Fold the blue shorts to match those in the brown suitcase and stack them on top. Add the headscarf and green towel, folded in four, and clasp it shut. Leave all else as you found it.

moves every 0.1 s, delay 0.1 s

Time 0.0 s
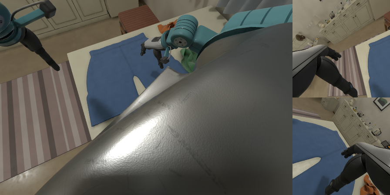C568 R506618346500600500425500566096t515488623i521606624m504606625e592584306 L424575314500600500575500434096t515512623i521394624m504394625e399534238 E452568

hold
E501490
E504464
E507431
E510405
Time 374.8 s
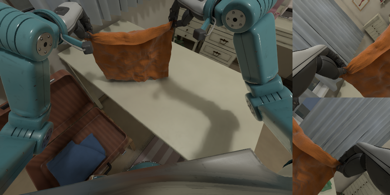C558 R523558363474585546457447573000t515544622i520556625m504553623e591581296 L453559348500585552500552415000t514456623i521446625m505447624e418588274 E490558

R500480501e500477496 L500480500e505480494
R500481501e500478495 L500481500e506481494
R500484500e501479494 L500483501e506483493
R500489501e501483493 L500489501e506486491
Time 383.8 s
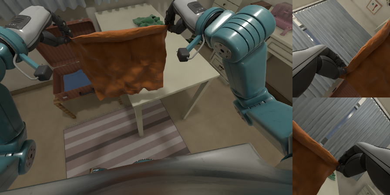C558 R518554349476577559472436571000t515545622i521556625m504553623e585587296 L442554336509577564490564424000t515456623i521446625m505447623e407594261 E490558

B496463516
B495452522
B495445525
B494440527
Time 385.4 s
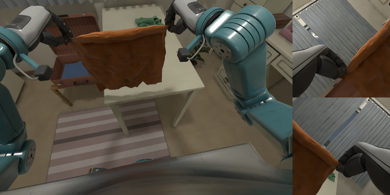C558 R518554349476577559472436571000t514545622i521556625m504553623e585587295 L442554336509577564489564424000t515456623i521445625m505448623e407594261 E490558

hold
hold
L500500500
hold
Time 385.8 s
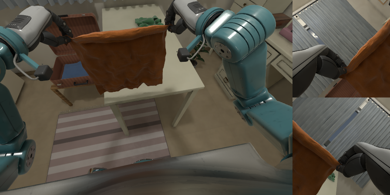C558 R518554349476577559472436571000t514545622i521556625m504553623e585587295 L442554336509577564489564424000t515456623i521445625m505448623e407594261 E490558

hold
hold
hold
hold
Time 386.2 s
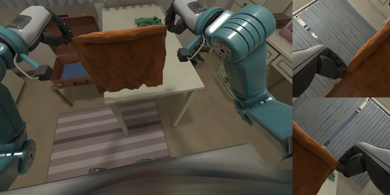C558 R518554349476577559472436571000t514545622i521556625m504553623e585587295 L442554336509577564489564424000t515456623i521445625m505448623e407594261 E490558

hold
hold
R499501499 L499501499
R496508497498499499500 L497508496498500500500
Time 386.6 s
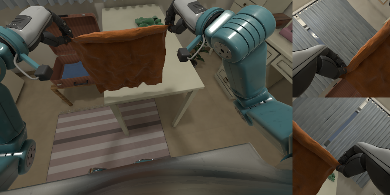C558 R518554349476577559472436571000t514545622i521556625m504553623e585587295 L442554336509577564489564424000t515456623i521445625m505448623e407594261 E490558

R493515495496499498500 L494515492496499501500
R491518493496499498500 L493518490495498501500
R490519493496499498500 L493518490495498500500
R490519493496498498500 L493519490495499500500i498524487
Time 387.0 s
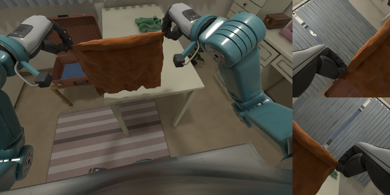C558 R515560347477580555469440574000t514545622i521556625m504553623e583590294 L439560333507580559490560421000t515456623i521445625m505448623e405597255 E490558

R491519494496498498500 L494519491495499501500
R493520494496499499500 L495520493496499501500
R495521495496499499500 L497521495496499500500
R498521497497499499500 L499521496497500500500
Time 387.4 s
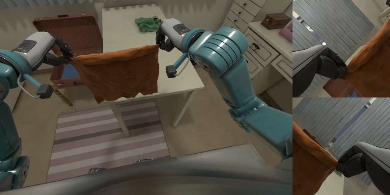C558 R512568344478583551467445576000t514545622i521556625m504553623e582592291 L437568329506583555491555417000t515456623i522445625m505448624e404599249 E490558

R500522498497500499500 L500522497497500500500
R500522498498500499500 L501523497
R500522499498500499500 L501522498498500500500
R499519504 L499519504
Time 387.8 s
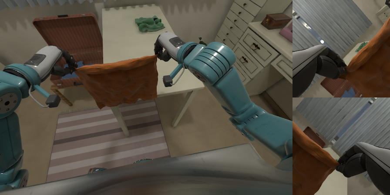C558 R511577343479586547466448578000t514545622i521556625m504553623e584596286 L437578327506586551491552415000t516456623i522445625m505448624e405602241 E490558

R498515511 L497515512
R497513516 L496513517
R496512519 L496512518
R496511519501500500500 L496511519501500500500
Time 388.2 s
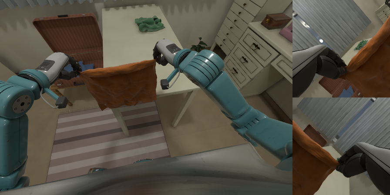C558 R510585348480586546465450579000t514545622i521556625m504553623e584597283 L436585332506586550491551414000t516456623i522445625m505448624e406603239 E490558

R496511519 L496511519
R496511519501500501500 L496511519
R496511520501500501500e499498503 L496511519501500500500
R496511520 L496511519
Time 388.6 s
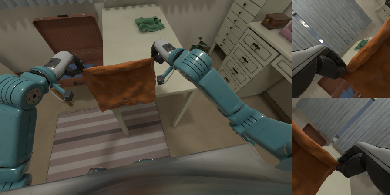C558 R509589355479586547465449579000t514545622i521556625m504553623e583598284 L434590340506586551491551415000t516456623i522445625m505448624e407603240 E490558

R496511519501500500500 L496511519501500500500
R496511518 L496511519501499500500
R496511519501500501500 L496511519501499500500
R496511519501500501500 L496511519502500500500
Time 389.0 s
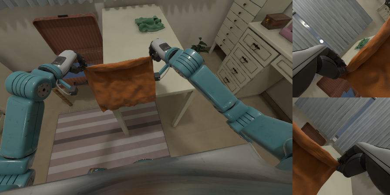C558 R507595365479585548466448578000t514545622i521556625m504553623e581597286 L432595349506585552491552415000t516456623i522445625m505448624e408603244 E490558

R496511519501500500500 L496511519
R496511519501500500500 L496512519
R497512519 L496511519501500500500
R497512519501500501500 L496511519
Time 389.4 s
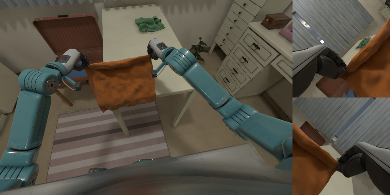C558 R505599372479585549466447577000t514545622i521556625m504553623e578597288 L431599356506585553491553416000t516456623i522445625m505448624e409602247 E490558

R496511519 L496511519
R496511519501500500500 L496512519501500500500
R496511519501500500500 L496511519
R496511519 L496511519501500500500
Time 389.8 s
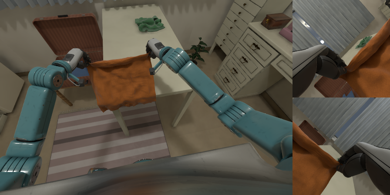C558 R503605381478584550466445577000t514545622i521556625m504553623e573596291 L429605366506584554491555417000t516456623i522445625m505448624e410601253 E490558

R496511519501500501500 L496511519
R496512518 L496512519501499500500
R496512518501500500500 L496512518502499500500
R496513518501500500500 L496513518
